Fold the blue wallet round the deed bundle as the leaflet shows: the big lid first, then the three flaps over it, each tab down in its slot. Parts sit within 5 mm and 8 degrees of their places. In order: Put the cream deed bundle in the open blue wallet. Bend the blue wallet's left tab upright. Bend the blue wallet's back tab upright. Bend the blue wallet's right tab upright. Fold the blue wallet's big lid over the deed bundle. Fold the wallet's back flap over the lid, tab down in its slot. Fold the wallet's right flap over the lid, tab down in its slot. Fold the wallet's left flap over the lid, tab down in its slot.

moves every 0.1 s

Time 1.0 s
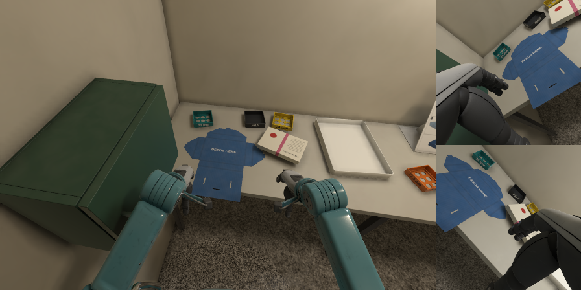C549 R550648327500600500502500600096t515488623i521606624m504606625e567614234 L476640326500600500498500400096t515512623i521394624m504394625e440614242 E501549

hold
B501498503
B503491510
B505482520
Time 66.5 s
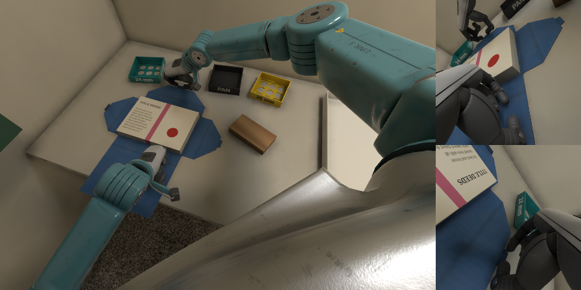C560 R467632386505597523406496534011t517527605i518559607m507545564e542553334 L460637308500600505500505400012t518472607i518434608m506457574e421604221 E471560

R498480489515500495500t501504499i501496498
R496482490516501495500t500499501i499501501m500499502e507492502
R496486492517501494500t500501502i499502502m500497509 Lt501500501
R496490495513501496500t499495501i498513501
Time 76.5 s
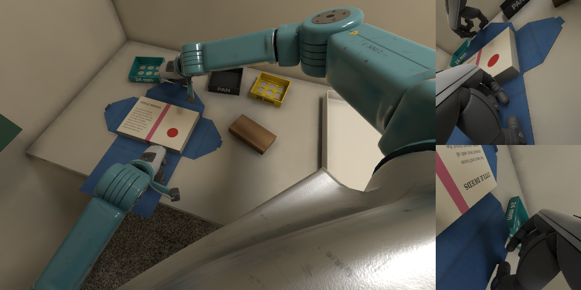C560 R466625383514587547406496535011t516526606i518561609m507544567e547557333 L460637308500600505500505400011t517472606i518434608m506457574e421604221 E471560

R496491488513500495500
R496491488513500495500
R496494489511501496500t500499500
R497497492508501497500
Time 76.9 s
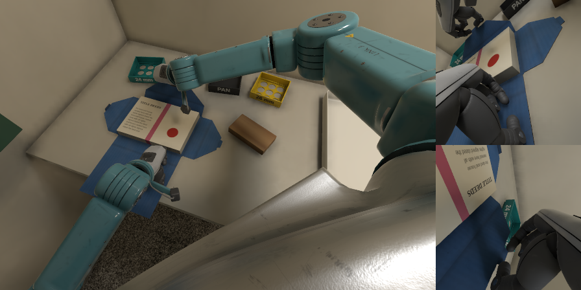C560 R465620380520576562406496535011t516526606i518561609m507544567e546558333 L460637308500600505500505400011t517472606i518434608m506457574e421604221 E471560

R498499494505500498500i501496497
Ri500498499 Lt502500502
R500502498i500501500
Rt500499500i500502500
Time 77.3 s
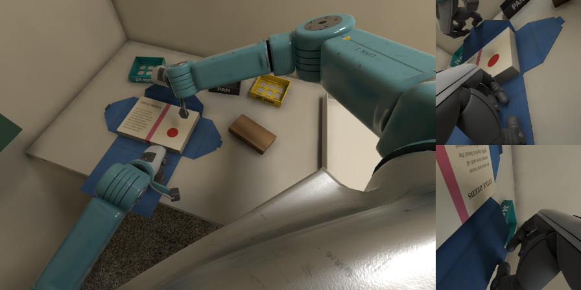C560 R465619379521572566406495535012t516525606i518561609m507544567e545559333 L460637308500600505500505400011t517472606i518434608m506457574e421604221 E471560

Rt500498500i500502500
Rt500497500i500502500 Lt501500501
Rt499496500i499504499
Rt500496501i499510499m500500503
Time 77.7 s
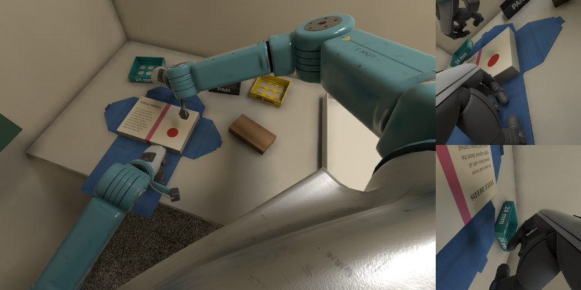C560 R465620378521573565406496535017t516522605i518564609m507544567e545559333 L460637308500600505500505400011t517472606i518434608m506457574e421604221 E471560

Rt500498501i499508499m500499505
Rt501501501m500500506
Rt500501500i500499499m500500505
R501499504496509501500i500499500
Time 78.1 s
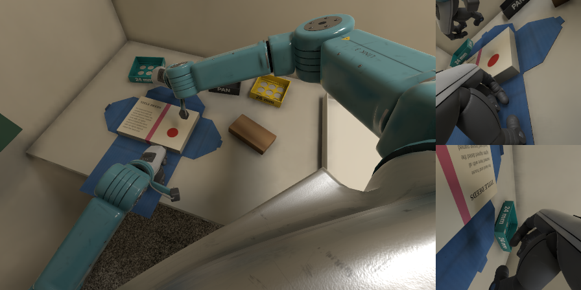C560 R465620378521573565406496535022t516521607i517572608m507544573e545559333 L460637308500600505500505400011t517472606i518434608m506457574e421604221 E471560

R501496510490521502500t500503499i500496499m499500500e481495499
R501496512487527504500t501503500i500499500m499500500
R501496510487529506500i500498500
R502499508487530507500t500499500i500500501m500500501
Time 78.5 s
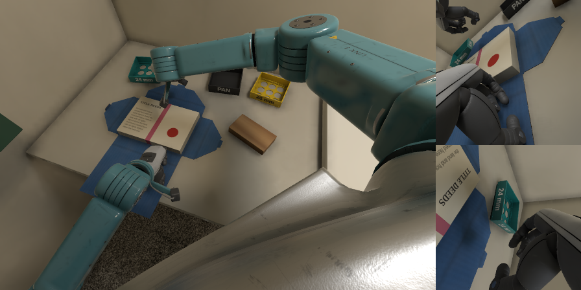C560 R466618381536584541425499566018t517524606i517569607m506544574e536558332 L460637308500600505500505400011t517472606i518434608m506457574e421604221 E471560

R501501507488530508500t500499500i500499500
R501503506489529510500t500501500i500501500
R502503506491529511500
R503504505492529511500e484499495
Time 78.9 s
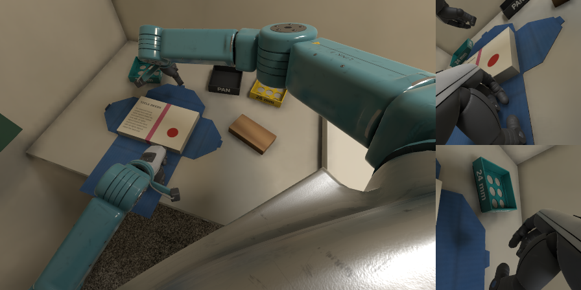C560 R467619383534594510461504592017t517524606i517570608m506544574e527559329 L460637308500600505500505400011t517472606i518434608m506457574e421604221 E471560

R503505504493529512500e486499495
R503506503495530513500e490501495
R503508502497530513500
R503511502498529514500
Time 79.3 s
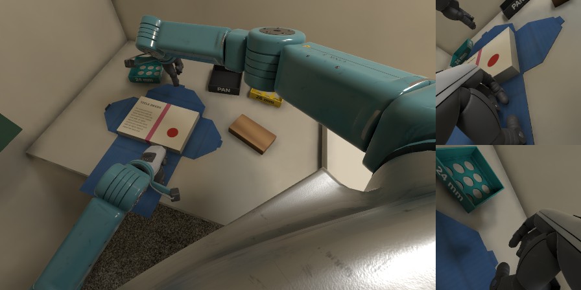C560 R467622383515598490504509600017t517525606i517570608m506544574e522560327 L460637308500600505500505400011t517472606i518434608m506457574e421604221 E471560

R503513501499529514500
R503517500500522510500 Lt501499502
R501520500501512505500 Lt501499501
R500516500501505502500
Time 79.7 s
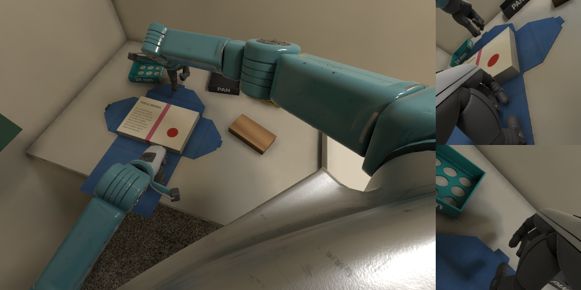C560 R468629383496599488534512593017t517525606i517570608m506544574e520563324 L460637308500600505500505400011t517472606i518434608m506457574e421604221 E471560

hold
hold
hold
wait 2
R500501501
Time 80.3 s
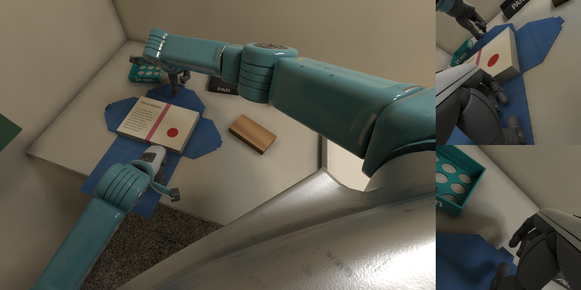C560 R468631383496599489535512593017t517525606i517570608m506544574e520564324 L460637308500600505500505400011t517472606i518434608m506457574e421604221 E471560

R499501502
hold
Li499500499
hold
hold
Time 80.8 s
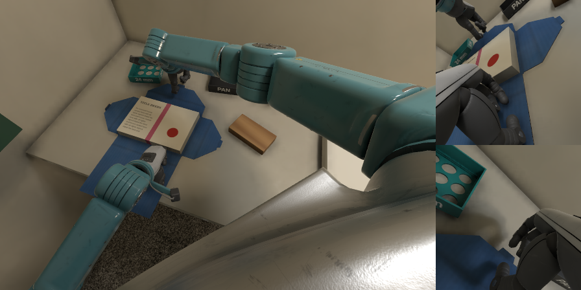C560 R467631383496599489535512593017t517525606i517570608m506544574e519564324 L460637308500600505500505400011t517471606i517434607m506457574e421604221 E471560

R500507499499500500500
R501515498498500501500 Lt501500502i500500501
R500515497497500501500
R499510497496500501500
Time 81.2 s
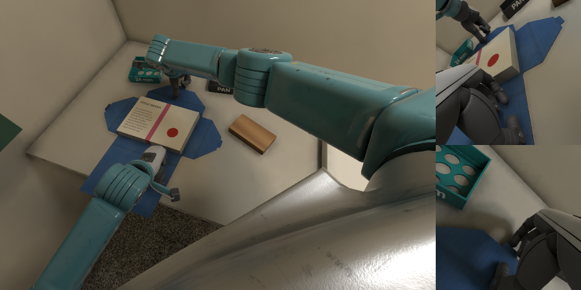C560 R467636382495599485535516593017t517525606i517570608m506544574e518565322 L460637308500600505500505400011t517472606i517434608m506457574e421604221 E471560

R498505496499500500500
R498503496505500499500
R499503497509500497500
R499503498511500496500t500499501i500499500
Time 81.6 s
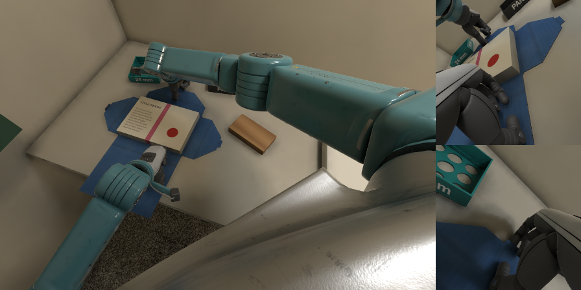C560 R467636381497600493535507593017t517525606i517571608m506544574e519567322 L460637308500600505500505400011t517472606i517434608m506457574e421604221 E471560

R499503498512500495500
R499503498512500496500t500498501i500497499 Li500500499
R499502497510500497500
R499501497507500497500t500497502
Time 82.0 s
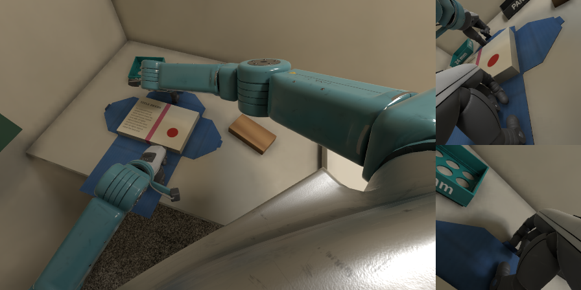C560 R467637381503600509535491593017t517525606i517570608m506544574e519570321 L460637308500600505500505400011t517472606i518434607m506457574e421604221 E471560

R498501496505500497500i500497499
R498501495503500498500 Li500500501
R497502494
R497503494499500501500
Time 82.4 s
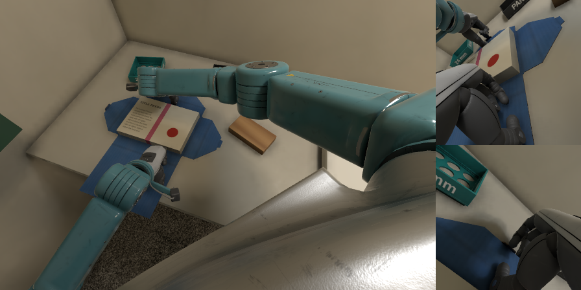C560 R466636379505599513535487593017t517525607i517569608m506544574e519570320 L460637308500600505500505400011t517472606i518434608m506457574e421604221 E471560

R497503493495500502500
R498504494492500503500
R499504497492500503500t500497501i500499499
R500504500494500502500 Lt502500502
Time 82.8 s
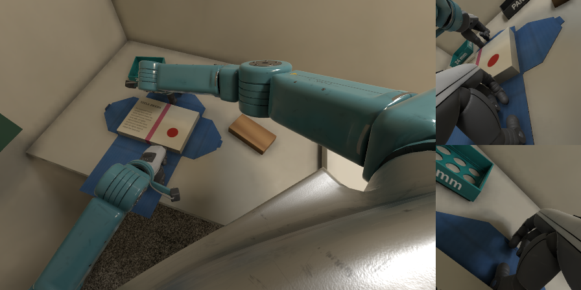C560 R465637377500600503535497594017t517524607i517568607m506544574e520570321 L460637308500600505500505400011t517472606i518434608m506457574e421604221 E471560

R501500502498500500500t501497501
R501494503503500498500i500501501e501495504
R502486507t501500500e504491507 Lt502500501
R504479510500500500500t500502499i500501501e507489509
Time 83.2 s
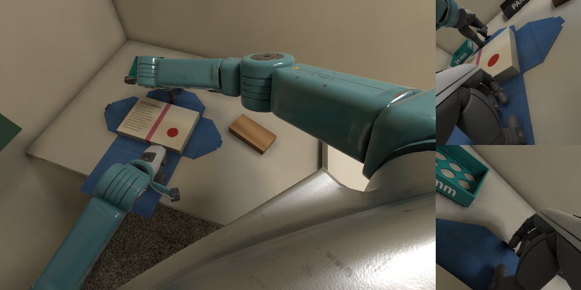C560 R466633379502600505535495594019t518522607i517568607m506544574e521568322 L460637308500600505500505400011t518472606i518434608m506457574e421604221 E471560

R503483508
R501492504
Ri500501500
hold
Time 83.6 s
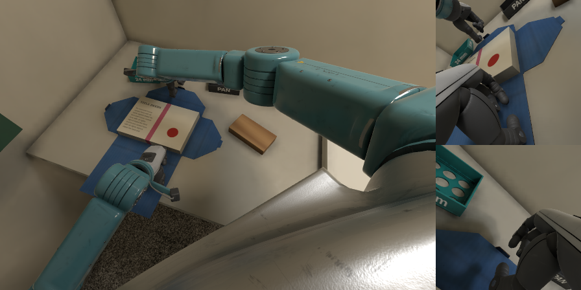C560 R467629380501600504535496594017t517524606i517569608m506544574e522566324 L460637308500600505500505400011t518472606i518434608m506457574e421604221 E471560

Lt501500501i500500499
hold
Rt499499500i499501500
R501498500500495500500t499496500i499504500 Lt501500502
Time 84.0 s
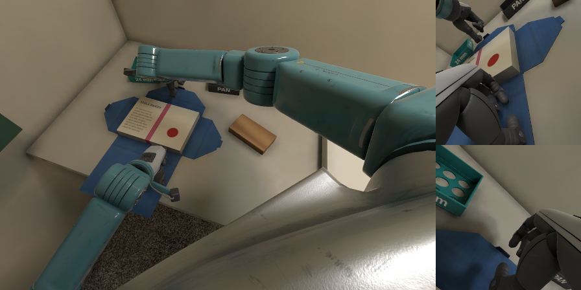C560 R466629380501600504534496594018t517524606i517570608m506544574e522566324 L460637308500600505500505400011t518472606i518434607m506457574e421604221 E471560

R502494498500487501500 Li500500501
R504492497500483501500
R504493495500482501500
R504495493500482501500
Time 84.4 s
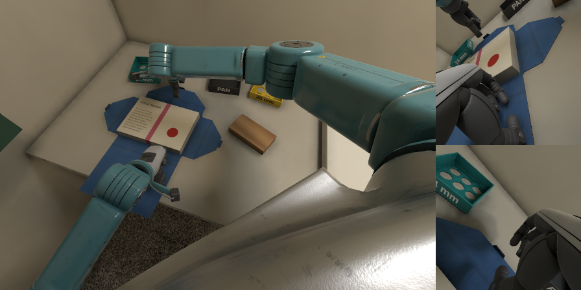C560 R468626378499600505510495599023t517520606i516574608m506544574e533566328 L460637308500600505500505400011t517472606i518434608m506457574e421604221 E471560

R505496492499482502500
R506496492499482502500
R507497491499482501500
R507498490500482501500e527494504
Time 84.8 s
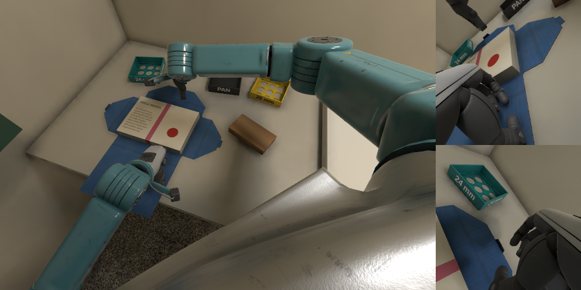C560 R470624374496600503483496598023t517520606i516574608m506544574e546566330 L460637308500600505500505400011t517472606i518434608m506457574e421604221 E471560

R506498490500482502500
R506498491499482501500
R507499490499482501500
R507499490499482501500
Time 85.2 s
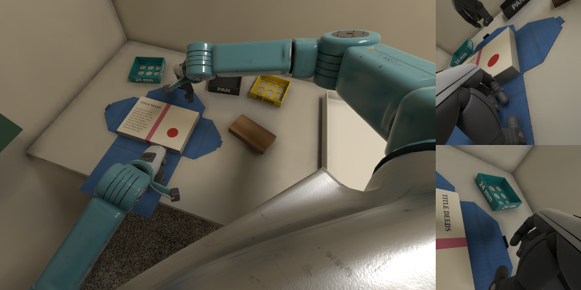C560 R473623369493600502457495590023t517520606i516574608m506544574e557563331 L460637308500600505500505400011t517472606i518434608m506457574e421604221 E471560

R508500490499482501500
R507500490499482501500
R507500489499482501500
R507500490499482501500
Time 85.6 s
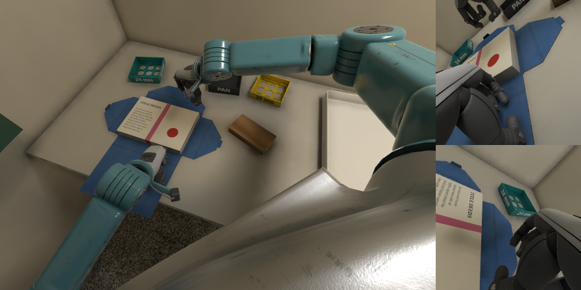C560 R476623364492600499434495575023t517520606i516574608m506544574e565561331 L460637308500600505500505400011t517472606i518434608m506457574e421604221 E471560

R507500490498482501500
R508501489498482501500e512487502
R507501489498482501500e510488502
R507501489499482501500
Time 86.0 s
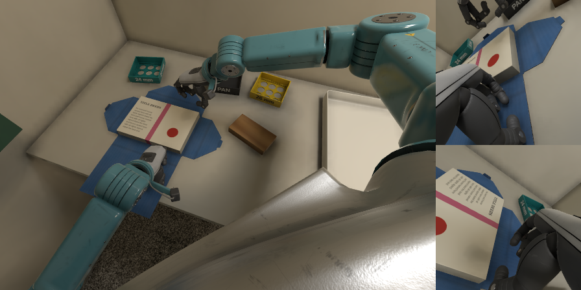C560 R479623359491599495416496554023t517520606i516574608m506544574e571556331 L460637308500600505500505400011t517472606i518434608m506457574e421604221 E471560

R508501489499482500500 Lt501500501
R508501489498482500500
R507501489498482500500 Li500500499
R507502489499481500500
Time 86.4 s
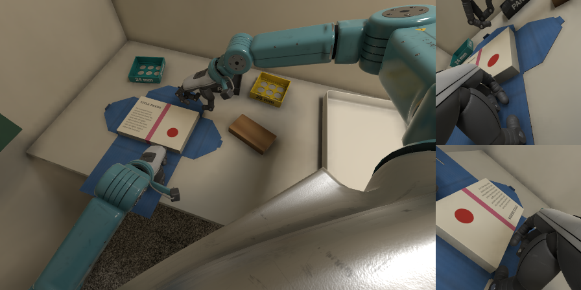C560 R483623354493599491405496530023t517520606i516574608m506544574e574554331 L460637308500600505500505400011t517472606i518434608m506457574e421604221 E471560

R507502489499481501500
R508502489498482500500
R508502488498482500500 Li500500501
R507503489499482500500
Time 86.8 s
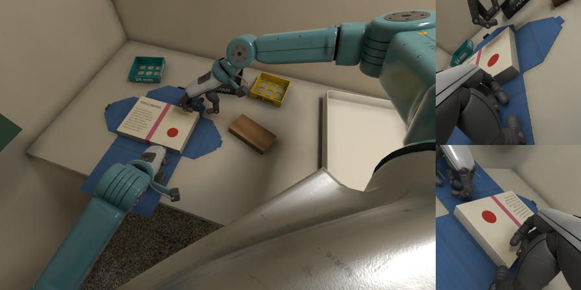C560 R486624348495599487400496503023t517520606i516574608m506544574e575555330 L460637308500600505500505400011t517472606i518434608m506457574e421604221 E471560

R507503489499481500500
R507503489499481500500
R506502488499482500500e495502501 Lt500500502
R507503488498482500500e493501502
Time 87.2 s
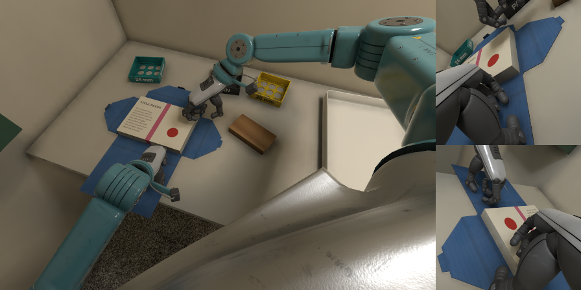C560 R489625343499599485403495476023t517520606i516574608m506544574e574557330 L460637308500600505500505400011t517472606i518434608m506457574e421604221 E471560

R507504489498482499500 Li499500500
R507505490499482499500
R507504490499482499500
R507504489499482499500
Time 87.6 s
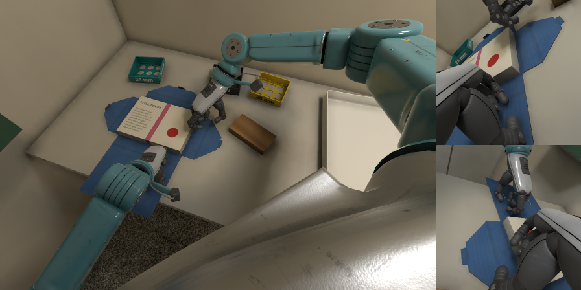C560 R493627338504599484413496451023t517520606i516574608m506544574e570559330 L460637308500600505500505400011t517472606i517434608m506457574e421604221 E471560

R507504490499482499500 Lt501500502
R506505490499482499500
R506505490499482499500
R506506490499482499500
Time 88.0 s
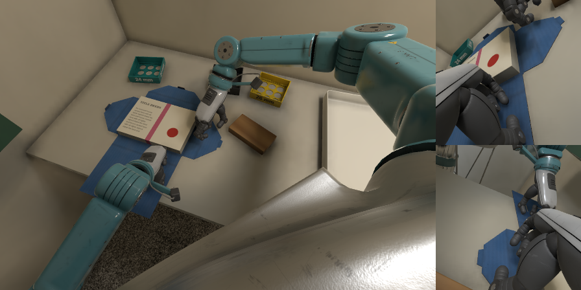C560 R496628333510598484430496429023t517520606i516574608m506544574e566560331 L460637308500600505500505400011t517472606i517434608m506457574e421604221 E471560

R507506491499482499500
R506507492499482499500
R505508492499482499500e485500502
R505509493499482498500
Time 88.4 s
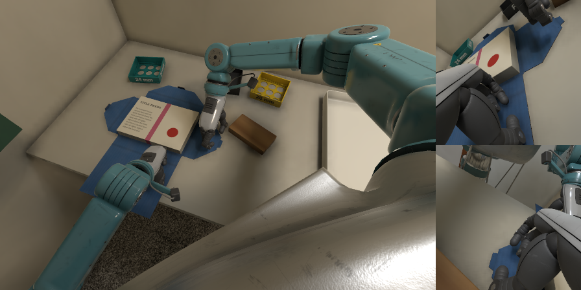C560 R498632330515598486452495413023t517520606i516574608m506544574e560562331 L460637308500600505500505400011t517472606i517434608m506457574e421604221 E471560

R505510495500482498500
R504511497500487499500
R503512498 Lt502500501
R502511499
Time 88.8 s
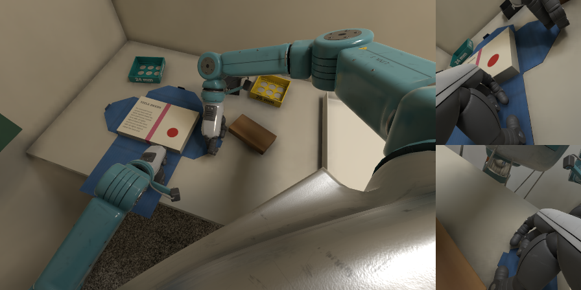C560 R500636328518598489465496406023t517520606i516574608m506544574e555564331 L460637308500600505500505400011t517472606i517434608m506457574e421604221 E471560

R501508500
R500504501
R500503500
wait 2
R501503500
R501502501t499502501i500497500 Lt501501502
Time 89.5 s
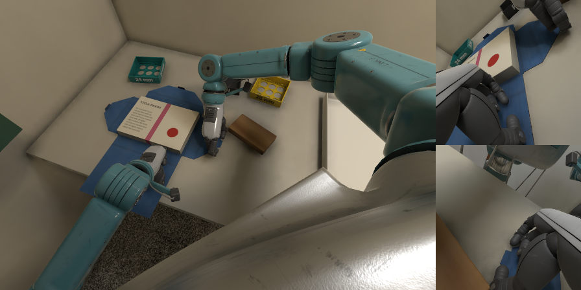C560 R500637328518598489465496406023t517521606i516574608m506544574e555564331 L460637308500600505500505400011t518472606i517434608m506457574e421604221 E471560

Rt500505501i501495500
hold
Ri500495500
Ri500495500
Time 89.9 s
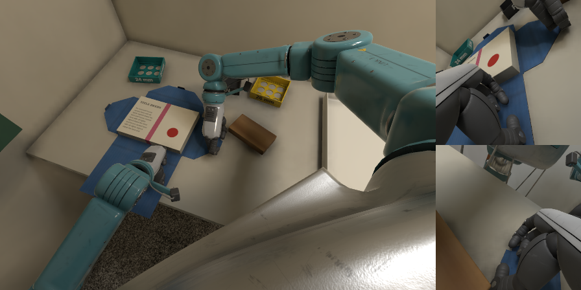C560 R500637329518598489465496406017t517524606i517568608m506544574e555564331 L460637308500600505500505400011t518472606i517434608m506457574e421604221 E471560

Rt500502500i500495500
Rt500503500i501495500
Rt500504500i500499500
Rt500501500
Ri500497499m500500499
Rt500503499i501494497m500500497
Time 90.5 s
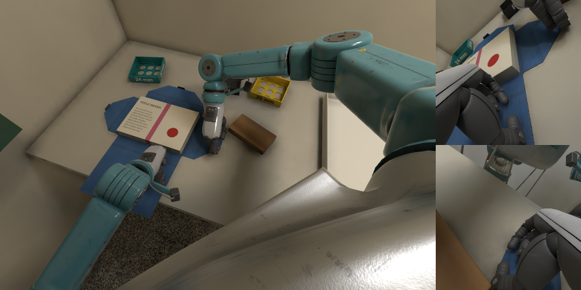C560 R501637329518598489465496406013t517526606i517565608m506544574e555564331 L460637308500600505500505400011t518472606i517434608m506457574e421604221 E471560

Rt500504499
Rm500500497
R500502499m500500497
R500501499m500500497
Rm500500497 Lt500500502
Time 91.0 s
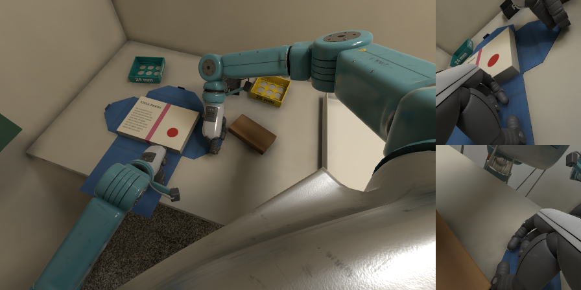C560 R501637329518598489465496406013t517527606i517565608m506544569e555564331 L460637308500600505500505400011t517472606i517434608m506457574e421604221 E471560

R500500499
Rm500500497
R499499500
R499497501499500498500t500504498i501494498m500500497
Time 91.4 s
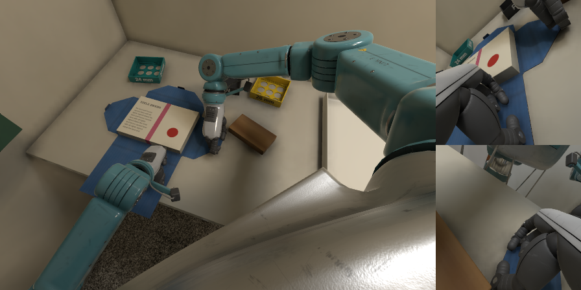C560 R501637328518598489465496406012t518527607i518564608m506544566e555564331 L460637308500600505500505400011t517472606i517434608m506457574e421604221 E471560

R498494501498500496500m500500497
R497489501498500494500t500504498m500501498
R496487501498500493500
R497491501498500495500
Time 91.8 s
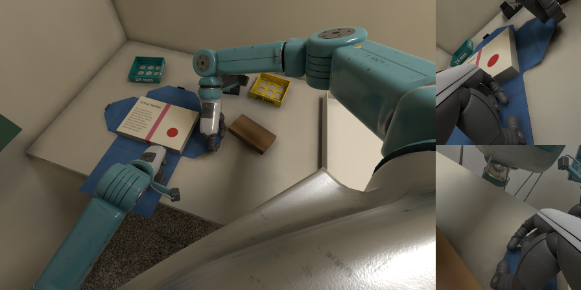C560 R500633329526596486465496406011t518528607i518564608m506544563e551563332 L460637308500600505500505400011t517472606i517434608m506457574e421604221 E471560

Lt501501501
hold
hold
R496493501498500496500
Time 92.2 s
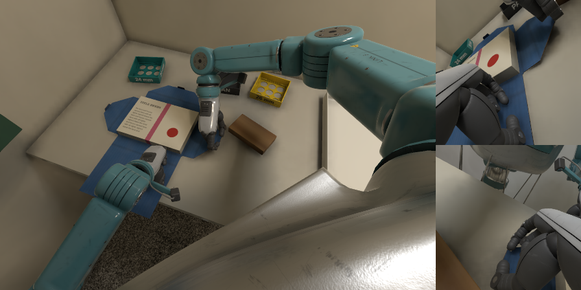C560 R500632329528595485465496406012t518528607i518564608m506545563e550563332 L460637308500600505500505400011t517472606i517434608m506457574e421604221 E471560

R493486503497499491500
R491484504496499488500
R490485504496500487500
R490487504496500488500
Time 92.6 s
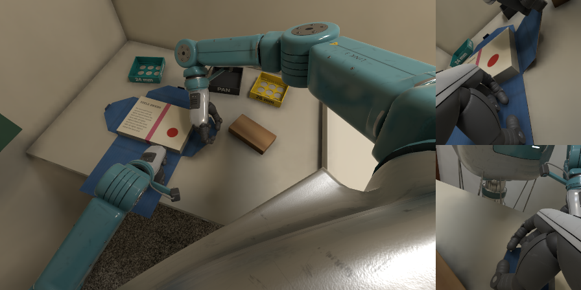C560 R497624330544588480465496406011t518528607i518564608m506545563e539561331 L460637308500600505500505400011t517472606i517434608m506457574e421604221 E471560

R490489504496500490500 Lt501501502
R491492504497500493500
R492494503499500495500t499503498i500495498
Rt499501499i500498499
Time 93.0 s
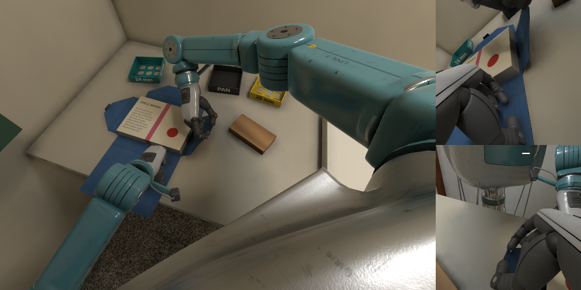C560 R494621331552582477465496406011t518528607i517564608m506545563e528560329 L460637308500600505500505400011t517472606i517434608m506457574e421604221 E471560

R498500501t500499500i500501500
Rt500498500 Li500500499
Rt500497500i500503500
Rt499497500i500503500 Lt502501502
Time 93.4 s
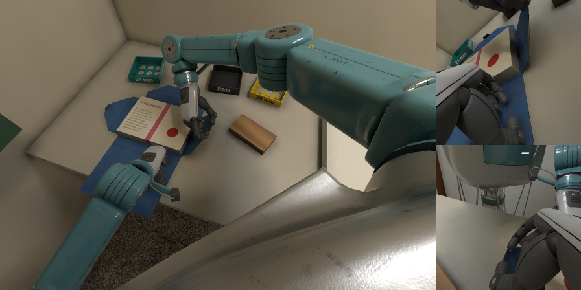C560 R494621331552582477465496407015t518526607i518566608m506545563e528560329 L460637308500600505500505400011t517472606i517434607m506457574e421604221 E471560

Rt499494501i499507500m500500502 Li500500501
Rt498495500m500499505 Li500500501
Rt499498499i499503499m500498507
Rt500501499m500499507
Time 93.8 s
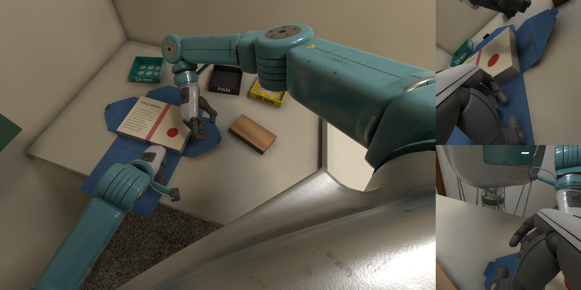C560 R494621331552582477465496407021t517521606i517571608m506543569e528560329 L460637308500600505500505400011t518472606i518434608m506457574e421604221 E471560

R501500500500502501500t500503500i500498500m500500506
R506498500500512505500t500501500i500498500e531496510 Lt501500502
R511496500501523509500t500503499i501496499m500501500e559495515
R512496500503529511500t500499500i500499500m500500501e571496511
